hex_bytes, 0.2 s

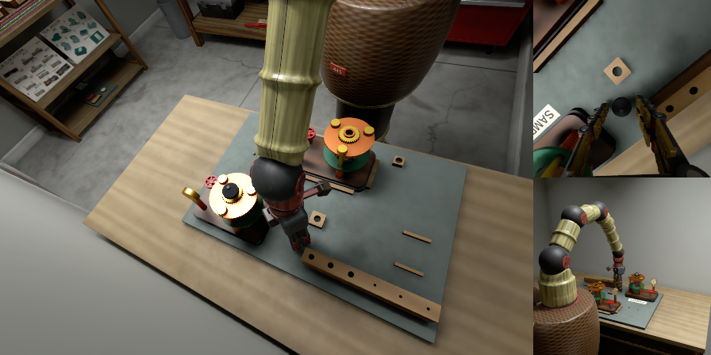R -48 619 199, 0 100 0, 41 0 -91, 54. Base. Camera 668, -16 85 50, 98 19 0

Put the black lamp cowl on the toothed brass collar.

7FC800802800800800C9D800800800
